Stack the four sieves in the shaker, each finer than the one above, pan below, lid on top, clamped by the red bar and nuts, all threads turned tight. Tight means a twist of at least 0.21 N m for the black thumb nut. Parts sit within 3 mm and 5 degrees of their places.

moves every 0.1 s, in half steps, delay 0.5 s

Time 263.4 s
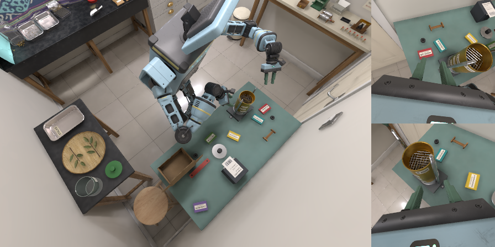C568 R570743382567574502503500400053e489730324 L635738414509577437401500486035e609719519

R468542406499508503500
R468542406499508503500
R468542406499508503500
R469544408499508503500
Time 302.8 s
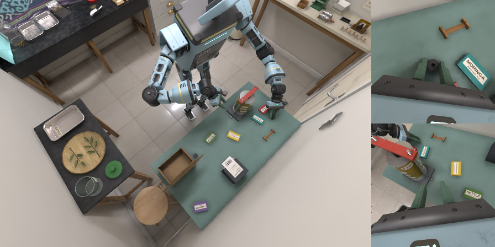C568 R558738376563577488481500402034e448710377 L656790373501573432400500498029e641740486

L494432506
L480412521500504500500
L463410535500508500500
L452410544500510500500
L445416551500510500500
L442418554501512502500
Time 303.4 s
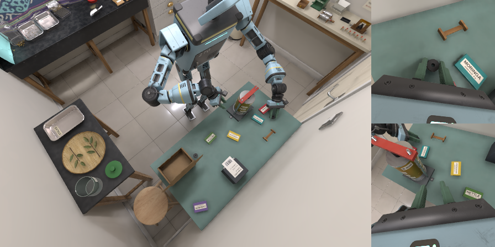C568 R558738376563577488481500402034e448710377 L656785373502573432400500497029e642739486

L442418554501512502500
L444418552500512500500
L444418552500512500500
L442418554503510501500
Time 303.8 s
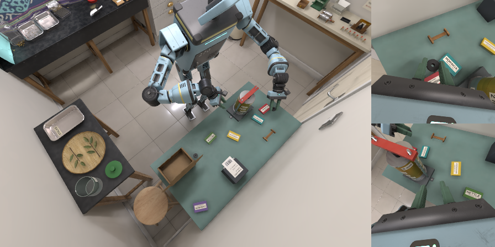C568 R558738376563577488481500402034e448710377 L648765381498573431400500503029e649735494

L440422555503510501500
L435428558500512500500
L433440562501512502500
L440462555501510502500
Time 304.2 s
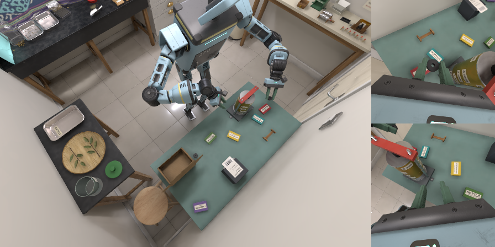C568 R558738376563577488481500402034e448710377 L635748393493573432401500511029e655730502

L454484543500508500500
L472498526
L486500512501502502500
hold
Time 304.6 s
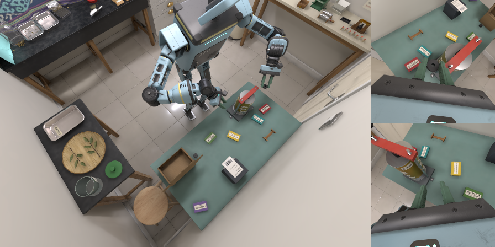C568 R558738376563577488481500402034e448710377 L622731405488573433402501519029e658724505

hold
hold
hold
hold
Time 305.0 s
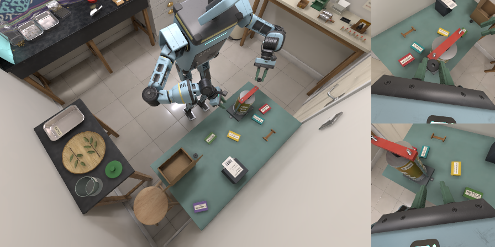C568 R558738376563577488481500402034e448710377 L614728413485573434403501523029e659723507

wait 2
L493502476
L489504455
L488510450
L492512460
L495510479
hold
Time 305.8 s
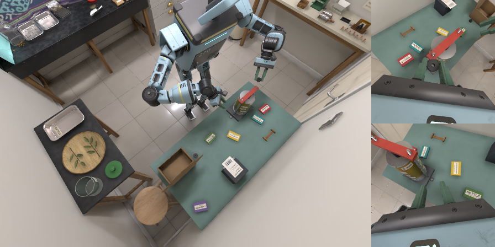C568 R558738376563577488481500402034e448710377 L613727413484573434403500523029e659723507

hold
hold
hold
L500504500
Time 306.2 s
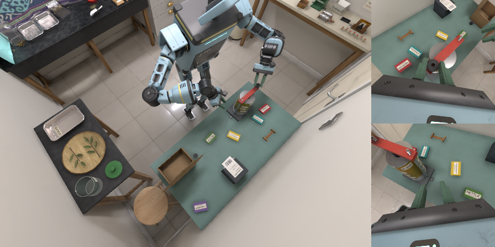C568 R558738376563577488481500402034e448710377 L611730403484574434403500523029e656724498

L500508500e503496505
L500510500
L500508500
L500510500
L500514500
L500500500500500500500
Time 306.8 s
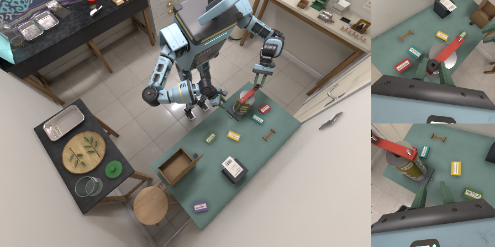C568 R558738376563577488481500402034e448710377 L611730403484573434403500523029e656725498

hold
hold
hold
hold
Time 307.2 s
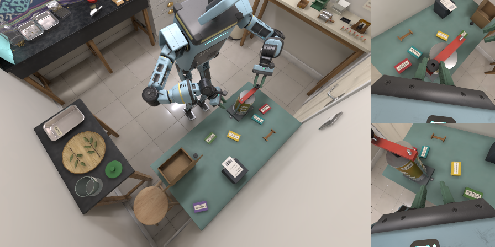C568 R558738376563577488481500402034e448710377 L611731403484573433403500523029e656724499

hold
L503500501503500501500
L505498504
hold
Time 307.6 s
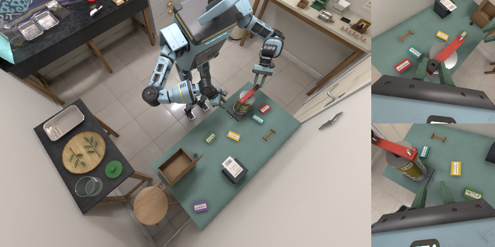C568 R558738376563577488481500402034e448710377 L611731403484573433403500523029e656724499

hold
hold
L500502500
L500506500
L498510501
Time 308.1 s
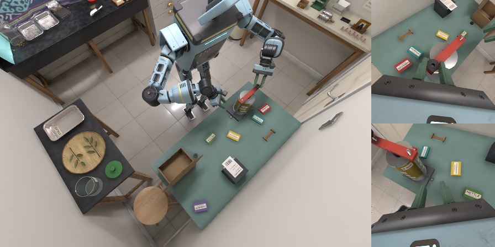C568 R558738376563577488481500402034e448710377 L611731403484574434403500523029e656724499

L498514501
L500500500500500500500
L500500500503500501500
hold
hold
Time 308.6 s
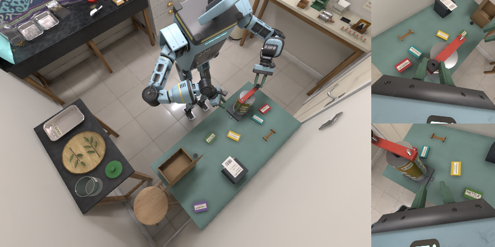C568 R558738376563577488481500402034e448710377 L612731403484573434403500523029e656724499

hold
hold
L499502498502502499500
hold
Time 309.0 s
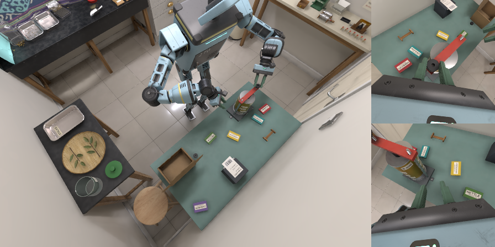C568 R558738376563577488481500402034e448710377 L612731403484573434403500523029e656724499

L499504498
hold
L502504499
L503504501
hold
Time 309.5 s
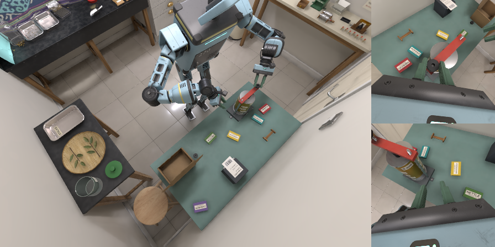C568 R558738376563577488481500402034e448710377 L611731403484574434403500524029e656724499

L504504502
hold
L502504503
L501504504
L498504504
L497504502
L496504501
L496504498
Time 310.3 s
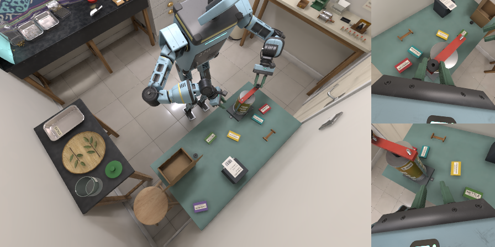C568 R558738376563577488481500402034e448710377 L612731403484573434403500524029e656724499

hold
L498506497
L499506496
hold
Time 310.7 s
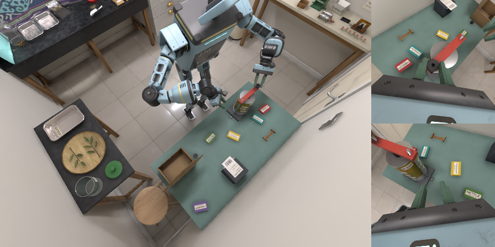C568 R558738376563577488481500402034e448710377 L612731404484573434403500524029e657724500

L502506496
L503506498
L503506501
hold
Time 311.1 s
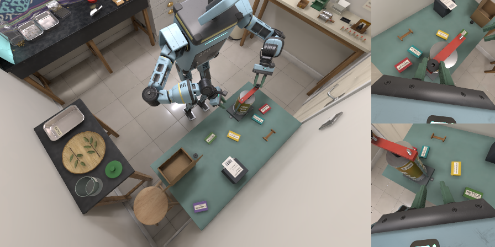C568 R558738376563577488481500402034e448710377 L611731404484574434403500524029e656724499

hold
hold
hold
hold
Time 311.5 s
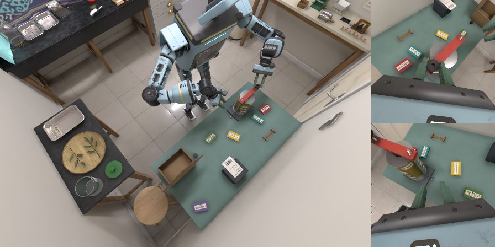C568 R558738376563577488481500402034e448710377 L611731403483573434403500524029e656724499

L503506501
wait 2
L500506500
L503504501
hold
L500502500
hold
L498504501
hold
L500504500
